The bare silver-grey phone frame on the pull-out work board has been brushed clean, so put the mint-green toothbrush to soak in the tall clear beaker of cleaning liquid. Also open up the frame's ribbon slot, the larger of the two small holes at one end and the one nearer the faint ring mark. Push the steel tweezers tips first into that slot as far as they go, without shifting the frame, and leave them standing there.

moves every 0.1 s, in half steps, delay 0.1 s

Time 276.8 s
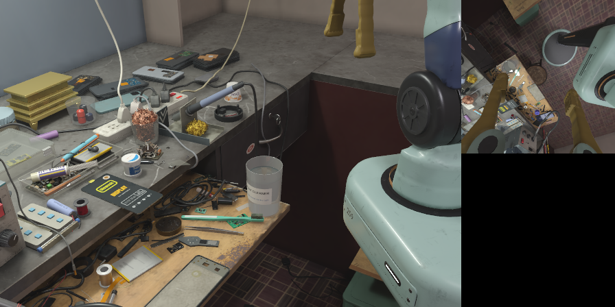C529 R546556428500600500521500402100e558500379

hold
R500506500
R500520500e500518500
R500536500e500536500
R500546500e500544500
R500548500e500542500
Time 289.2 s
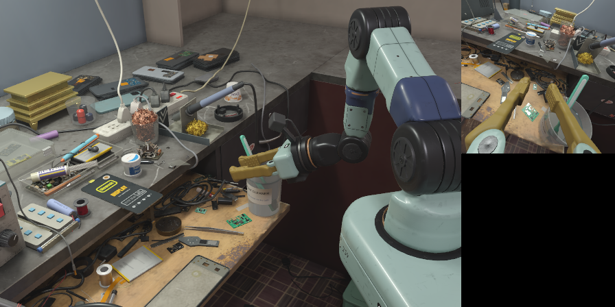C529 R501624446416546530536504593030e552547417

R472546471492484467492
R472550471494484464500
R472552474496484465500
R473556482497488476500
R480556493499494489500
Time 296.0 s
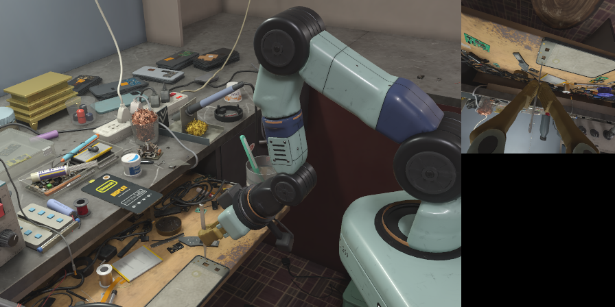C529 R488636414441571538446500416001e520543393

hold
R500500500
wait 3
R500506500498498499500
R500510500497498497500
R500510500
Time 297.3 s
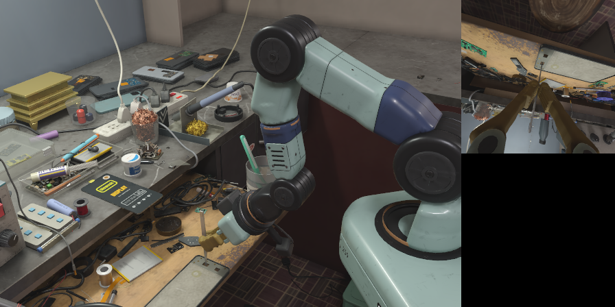C529 R488639413442573536447500415001e519546394

hold
hold
hold
R500506500498500499523
hold
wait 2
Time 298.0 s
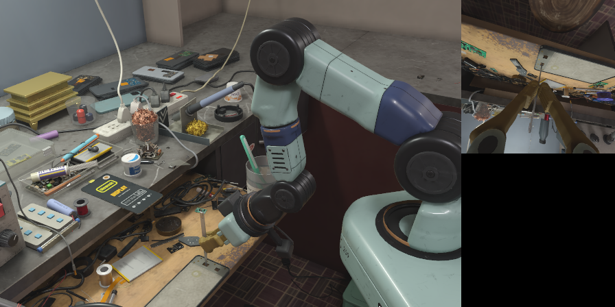C529 R489640413441572537447499415001e519546394

hold
R499502502
hold
hold
R507496495498500493500
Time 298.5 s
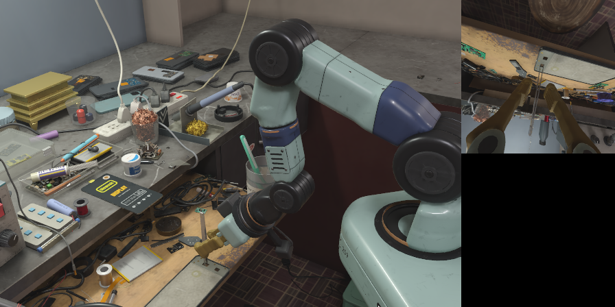C529 R489640414442573536447499416024e519547394

R522490487490500481500
R532478480482500474509
R536464476482500472500
R534458479485500474520
R524458484487500481500
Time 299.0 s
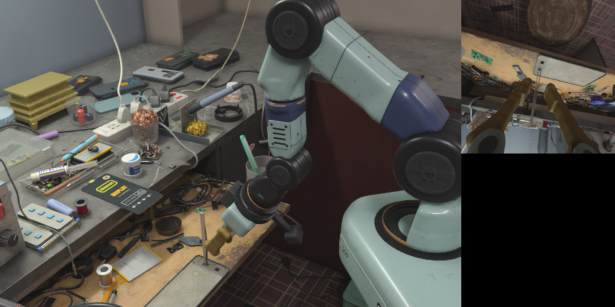C529 R495634409457586528446500416024e528532389

R516458490489500485531
R515458492492500488500
R512462492493502489505
R510472495495500490500
R505482497497500495500
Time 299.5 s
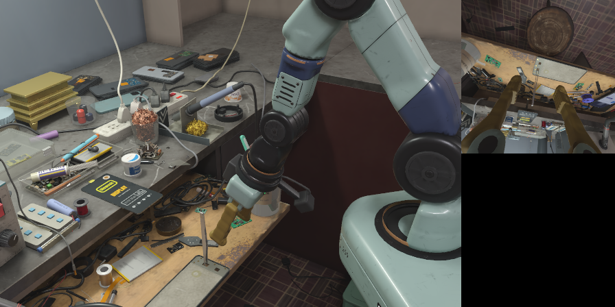C529 R500624406468592521446500416060e537523383

hold
hold
hold
hold
hold
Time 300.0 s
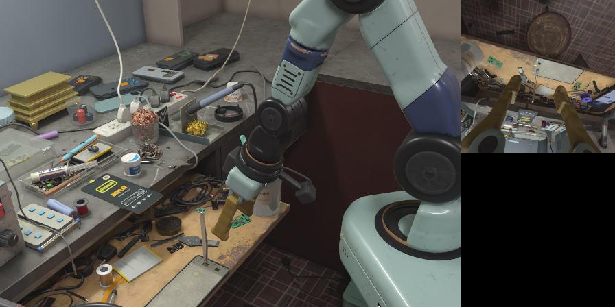C529 R500622406469593520446500416060e538522382

hold
hold
hold
hold
hold
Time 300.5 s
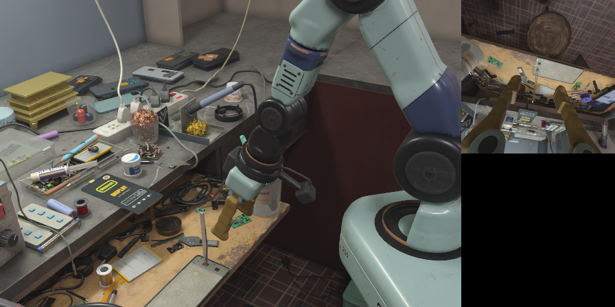C529 R500622406469593520446500416060e538522382

done
